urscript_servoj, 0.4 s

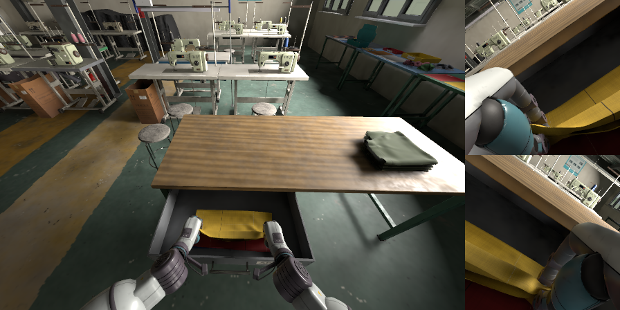R joints -6 30 -26 130 -28 -53 52, 424 -155 724, 29 -1 -96, 96 -3 29, 0, tips 20 50 154, 28 68 155, 4 65 155. L joints 3 41 -35 129 -26 -55 61, 441 157 724, 30 -1 -96, -95 5 -30, 0, tips 19 -54 152, 29 -71 153, 6 -69 153. Torso joints 501. Base. Head 0 45. Camera 183 0 1472, 71 0 -71, 0 -100 0
servoj([-0.1084, 0.5186, -0.4515, 2.2726, -0.4854, -0.9315, 0.9090]) # right
rq_move(255) # right
set_thumb([0.020, 0.050, 0.154]) # right
set_index([0.028, 0.068, 0.155]) # right
set_middle([0.004, 0.065, 0.155]) # right
servoj([0.0443, 0.7163, -0.6128, 2.2544, -0.4469, -0.9592, 1.0696]) # left
rq_move(255) # left
set_thumb([0.019, -0.054, 0.152]) # left
set_index([0.029, -0.071, 0.153]) # left
set_middle([0.006, -0.069, 0.153]) # left
set_torso([0.501])
set_base([0.000, 0.000, 0.0000])
set_head([0.0003, 0.7857])

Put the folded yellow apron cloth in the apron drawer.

servoj([-0.1121, 0.5225, -0.4576, 2.2673, -0.4981, -0.9264, 0.9228]) # right
set_thumb([0.026, 0.090, 0.134]) # right
set_index([0.029, 0.042, 0.142]) # right
set_middle([0.007, 0.052, 0.147]) # right
servoj([0.0340, 0.7160, -0.6118, 2.2504, -0.4583, -0.9516, 1.0762]) # left
set_thumb([0.026, -0.085, 0.137]) # left
set_index([0.029, -0.051, 0.145]) # left
set_middle([0.007, -0.062, 0.149]) # left
set_base([0.000, 0.000, -0.0002])
